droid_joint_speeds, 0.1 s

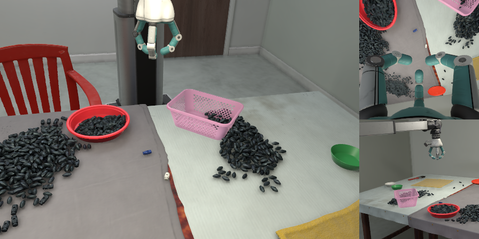R joints 20 248 250 0 -90 -50, 932 -320 330, 0 0 -100, 86 50 0, 29, tips 0 -24 133, 19 11 132, -19 11 132. Torso joints 816. Camera 1637 -589 613, -76 38 -53, 42 91 5

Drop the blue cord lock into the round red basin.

[0.00, 0.000, 0.000, 0.00, 0.00, 0.00, 0.80, 0.000, 0.000, 0.000, 0.000, 0.000, 0.000, 0.000, 0.000, 0.000, -0.076]
